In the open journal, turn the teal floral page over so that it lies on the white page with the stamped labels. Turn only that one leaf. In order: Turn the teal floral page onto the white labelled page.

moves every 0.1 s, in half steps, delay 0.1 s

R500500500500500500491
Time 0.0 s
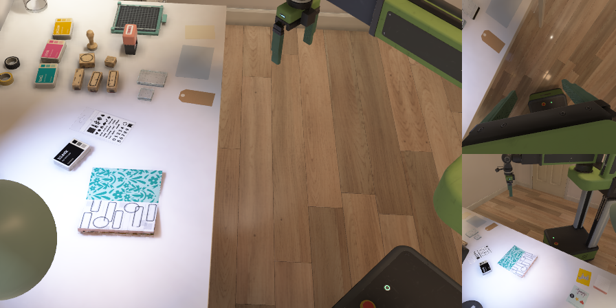C549 R547752551500600500573500569110e564685533

R485500498499498502500
R463500491499494506484
R436500486496488510500
R418498480494486513491
R404498476493484515500
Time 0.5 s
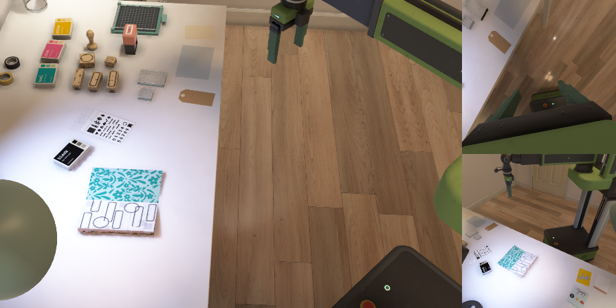C549 R540751550496600498569504572083e560685533

R396496471492482516491
R387496465494480517500
R382494462493480519491
R375492455492480521500
R372490452492480521491
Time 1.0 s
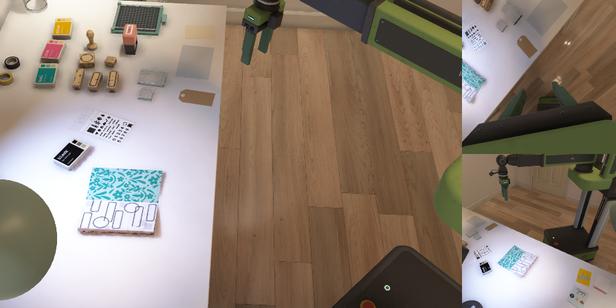C549 R518751543485599492558515580065e546685532

R367488446491478523500
R367486441491478523491
R366484436489478521500
R365482433489478521491
R366480428489478521500
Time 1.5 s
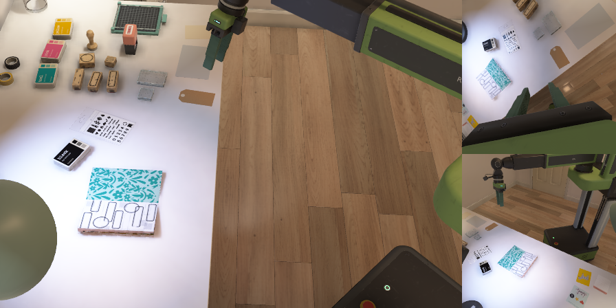C549 R491748531474595483543527586038e529685528

R368478425490478524491
R371476423490480524500
R374476419489480521491
R379476418489482521500
R385474417489482521500
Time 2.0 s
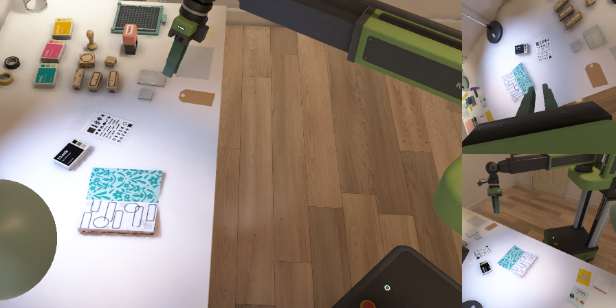C549 R465744516464589472525538589020e511685522

R392474419490484520500
R399474421490484520500
R405474425491486518500
R413476427491486518500
R422476433491488515500
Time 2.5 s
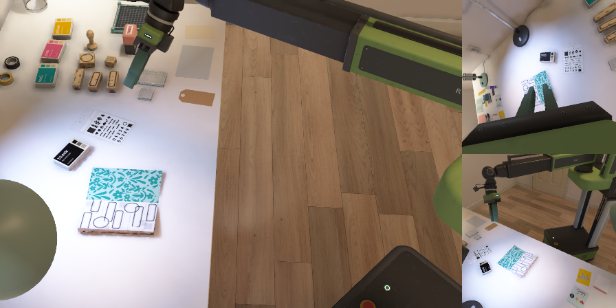C549 R445739501456582462510546588020e497685515

R430478438492488514500
R447482453494492510500
R469490471
R487494487
hold
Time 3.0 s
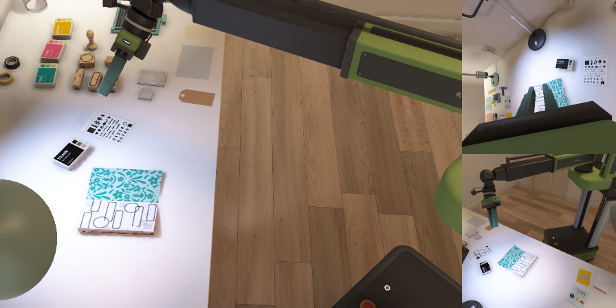C549 R435736492454577457503550587020e489685510

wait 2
R500502500
R500510500e499510502
R500522500e499522502
R500536500e499538502
R499550502e499548502
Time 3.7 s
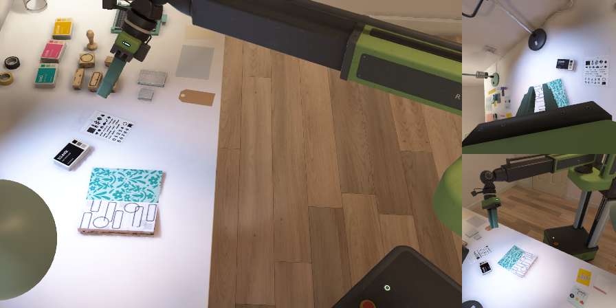C549 R435739492453577457502550587020e489687510

R499562502e497556498
R500572500e493560496
R500574500e493562496
R500572500e495562497
R500568500e498560499
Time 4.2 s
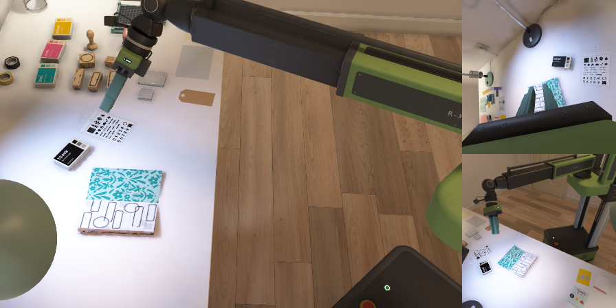C549 R435751492454578458503549587020e489699510

R500566500e500560500
R500570500e498560499
R500568500e498560499
R500568500e498560499
R500566500e500560500
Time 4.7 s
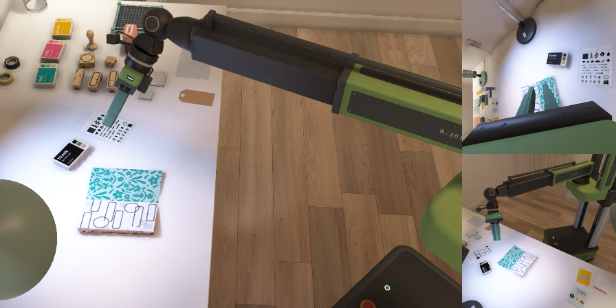C549 R435764492454578458503549587020e488711510

R500566500e500560500
R500568500e500560500
R500568500e498560499
R500568500e498560499
R500568500e498560499
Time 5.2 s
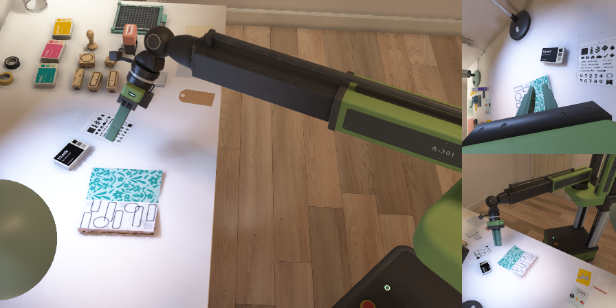C549 R435776492454578458503549587020e489724510

R500568500e498560499
R500566500e500560500
R500562500e501560503
R500552500e506560506
R500540500e504546505
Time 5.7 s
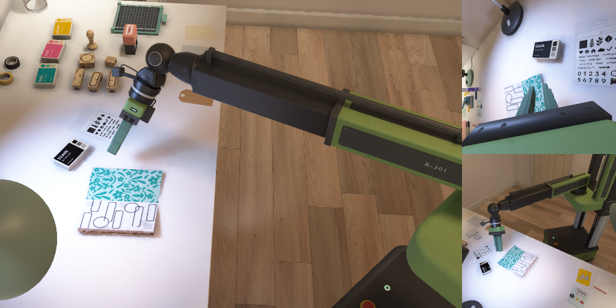C549 R435789492454578457503549587020e489736510

R500524500e502528504
hold
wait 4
R500502500
R500504500
R500506500
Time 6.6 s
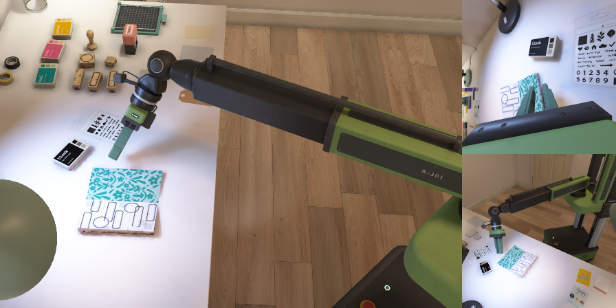C549 R435792492453577457503550587020e489740510

R500508500
R499510502
R499512502
R500512500
R502512501
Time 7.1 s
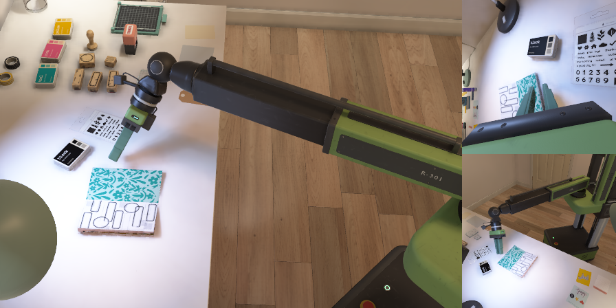C549 R435793492453577457502550587020e489742510

R502512501
R500512500
R500512500
R500512500
R500512500
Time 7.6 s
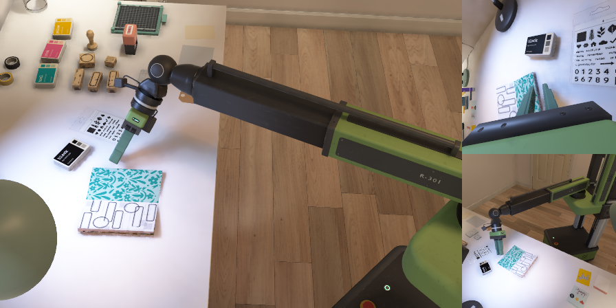C549 R435796492453577457502550587020e489744510

R500510500
R500508500
R500506500
R500500500
hold
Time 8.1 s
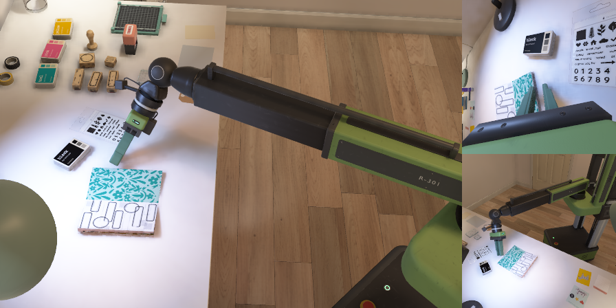C549 R435797492453577457502550587019e489746511

hold
hold
hold
R500498493499502502500
R501496484500504504500
R500496477
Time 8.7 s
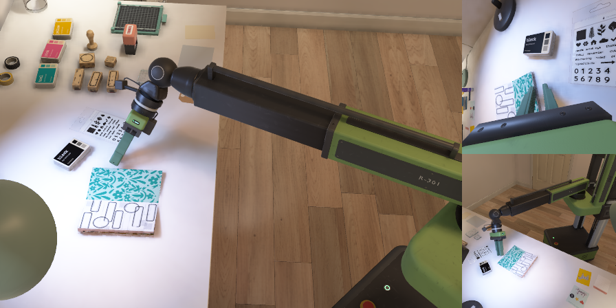C549 R435797491452577457503550587020e490745510

R500496474
R498498477
R498500480
R499500483
R500500486
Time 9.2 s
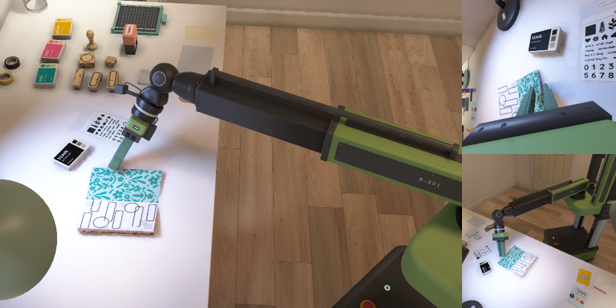C549 R435796487451576458503550587020e491745505

R499498490
R500496493500502504500
R500488496499504509500
R502482497497506512500
R502474497493508515500
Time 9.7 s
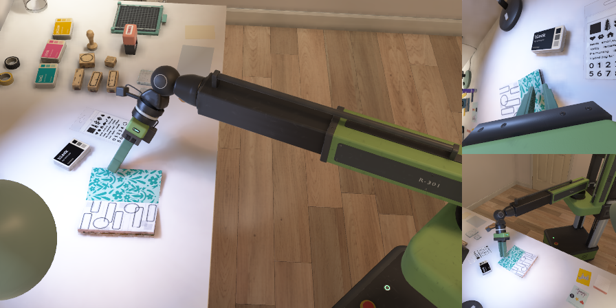C549 R435795485448574458503550586020e493745503

R500470496489510514500
R500466493486510515500
R501462491483508513500
R501462487481508512500
R501466484480506509500
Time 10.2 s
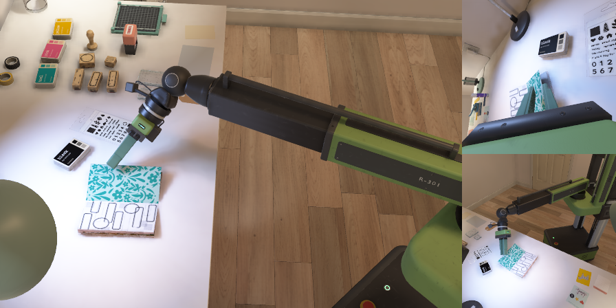C549 R435789484439565455503559581020e499745504

R500474477486506508500
R499484476494504506500
R499492478
hold
hold
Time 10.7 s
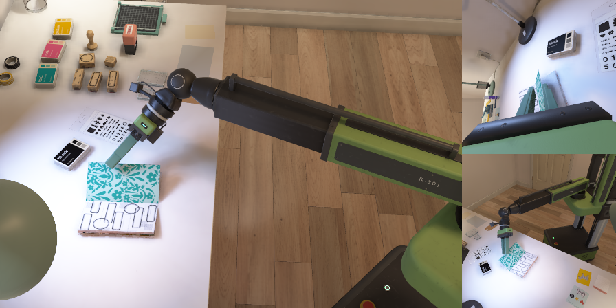C549 R435786480435560454503563578020e502745501

hold
hold
R499496483511508509500
R500490465520514517500
R503488453530516523500
R503488453536516525500
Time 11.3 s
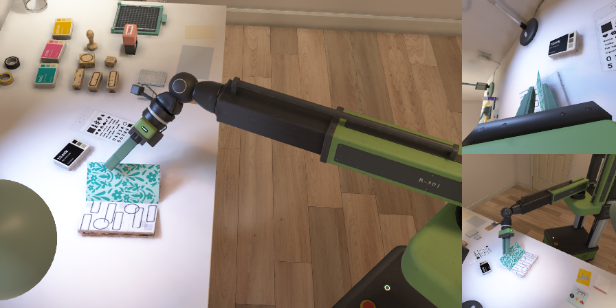C549 R435785476430559460503558581020e506745492

R500490458540512523500
R499492460544510520500
R500494462547508515500
R501498468548506511500
R500500469548502506500
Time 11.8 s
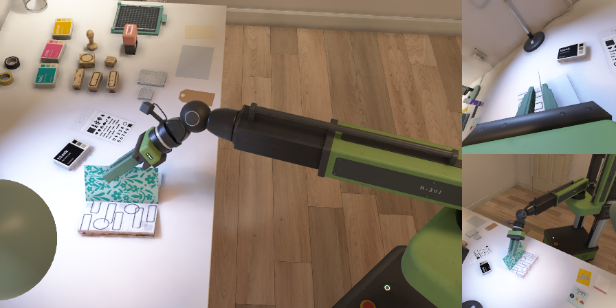C549 R435784468420557483503533594020e513745472

R500502474549500504500
R500502474548500502500
R500502474549500500500
R499500471548500499500
R498496473549500497500
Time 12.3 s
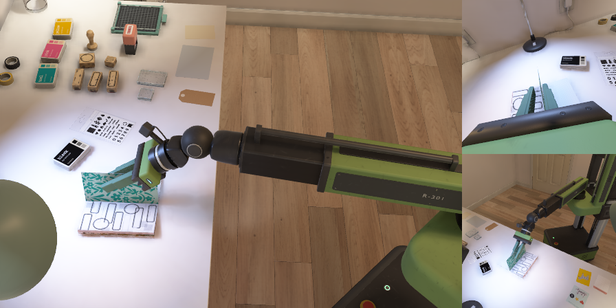C549 R435784463418558502503500600020e514745456

R498494473550502496500
R498496468549502493500
R498500461547504489500
R498504454544506485500
R497514444540508478500
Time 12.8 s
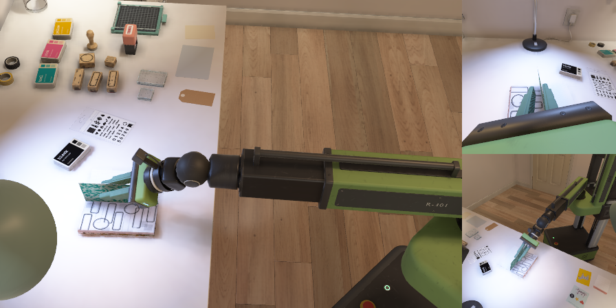C549 R435784456421557522503467595020e512745439

R497522437533512473500
R496532439522514472500
R496536446512516472500
R497534456506514475500
R497528463501512479500
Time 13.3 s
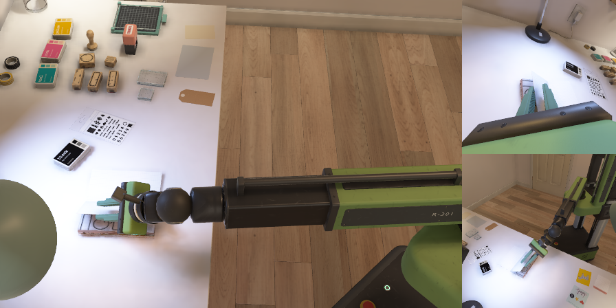C549 R434789445435565539503450587020e502745420

R498518466
R498508468499502494540
R500494469496496507500
R501482472492490516500
R501480479494490517500
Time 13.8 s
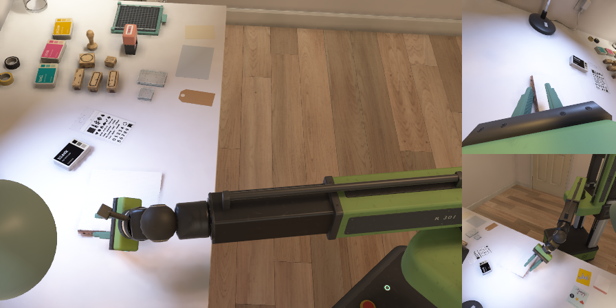C549 R434791438439568541503451587045e500745414

hold
hold
hold
hold
hold
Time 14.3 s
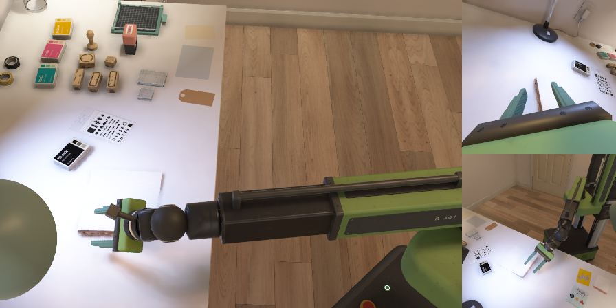C549 R434789436433565537503453588060e503745415

hold
R500496500
R500484500e500484500
R500466500e502468501
R500446500e503452499
R500430500e506442499
R500428500e506440499
R500428500e504438500
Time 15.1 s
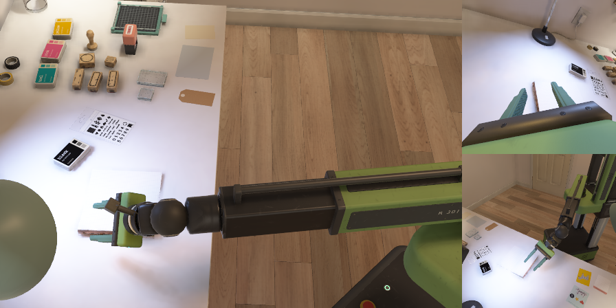C549 R434781436433564537503452588060e504737415

R499432502e502438501
R499442502e496440502
R500458500e495450504
hold
R500492500498500499500
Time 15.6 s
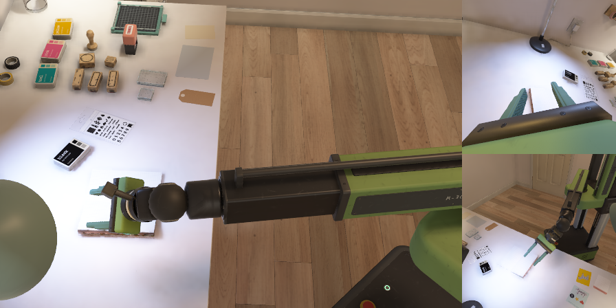C549 R434769436433565537503453588060e503726415

hold
hold
hold
hold
hold
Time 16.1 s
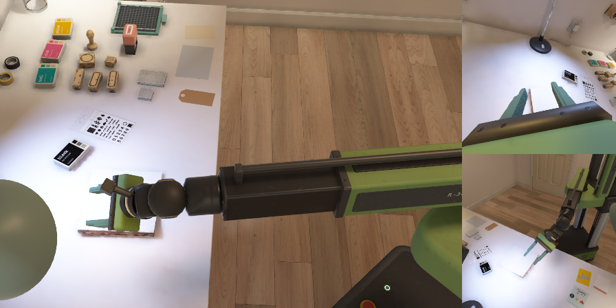C549 R434769436433565537503453588060e503725415

hold
hold
hold
hold
hold
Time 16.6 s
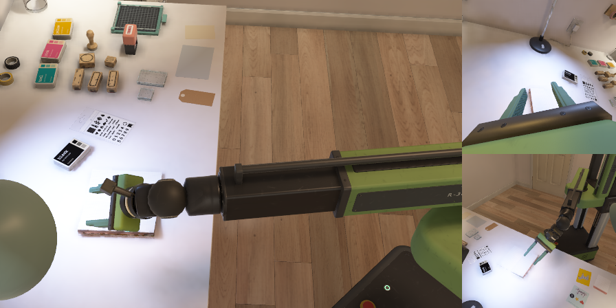C549 R434769436433565537503453588060e503725415

done
